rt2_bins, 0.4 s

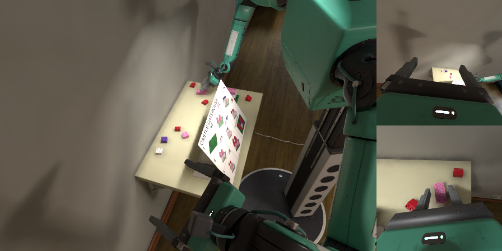R 398 -565 54, 69 -12 -71, -17 -99 0, 47. L 537 420 636, 65 -68 -34, -61 -73 30, 110. Base. Camera 491 637 1065, 1 -66 -75, -99 7 -8

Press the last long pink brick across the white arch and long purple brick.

0 131 127 107 128 128 128 147 128 128 128 128 128 128 0 128 128 128
